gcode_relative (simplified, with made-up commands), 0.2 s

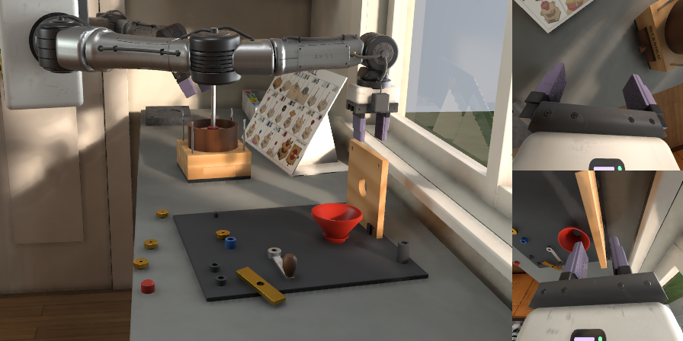R 627 -574 214, 0 0 -100, 100 -10 0, 38. L 464 180 180, 37 -33 -87, -67 -75 0, 94. Base. Camera -89 -1795 563, 34 89 -30, 94 -35 2

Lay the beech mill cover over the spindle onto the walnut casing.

T1 G91 G1 X0.1 Y-0.1 Z-7.6
